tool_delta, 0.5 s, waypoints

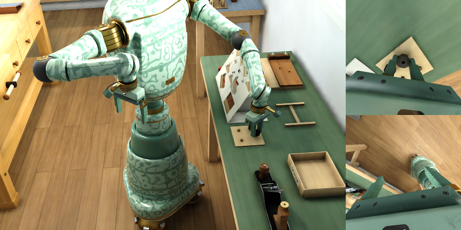R -189 859 1177, -1 100 1, -81 -1 58, 110. L 320 1120 1367, 0 100 0, -75 0 -66, 32. Base. Camera 1157, -3 59 80, 100 4 0

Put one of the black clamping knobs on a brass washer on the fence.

R500500500 L501423353500500469490 B500500500
